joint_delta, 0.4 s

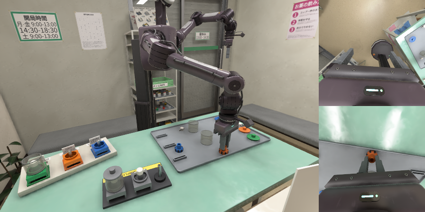R joints 67 59 -88 69 -69 -5 -49, 498 -434 41, 0 0 -100, -52 -85 0, 20. L joints 145 43 -137 100 -80 36 135, 483 284 376, 0 0 -100, 0 -100 0, 110. Torso joints 846. Base. Camera 465 -1060 452, -37 86 -35, 93 38 -5

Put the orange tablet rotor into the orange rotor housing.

R516616526637458495527490 L501501500502499500501500 B500500500
